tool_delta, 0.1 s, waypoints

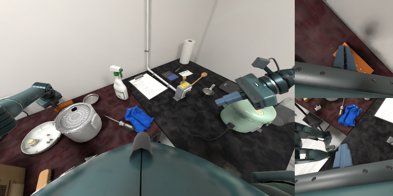R 274 284 239, -70 71 8, 13 1 99, 0. L -642 539 422, -40 90 15, 39 2 92, 4. Base. Head -2 47. Camera 580, 0 74 68, 100 0 0

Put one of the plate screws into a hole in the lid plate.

R500500500499499500503 L502500496499500500501 B500500500 E498500
